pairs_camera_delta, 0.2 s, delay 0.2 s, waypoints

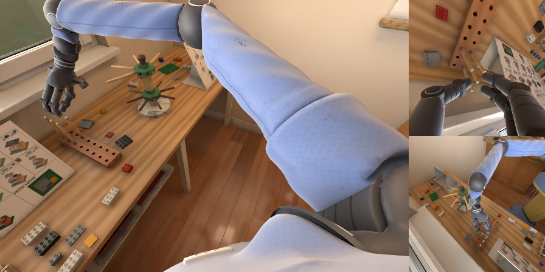R -586 -109 724, -44 80 41, -1 45 -89, 18, tips 0 -21 176, 15 19 178, -15 19 178. Base. Camera 690, 0 -65 -76

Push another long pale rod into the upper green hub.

position x=+0 y=+6 z=+8 grip=-1 thumb thumb_x=+0 thumb_y=+0 thumb_z=+0 index index_x=+0 index_y=+1 index_z=+0 middle middle_x=+0 middle_y=+1 middle_z=+0 | base forward=-1 left=+0 turn_left=+0.0
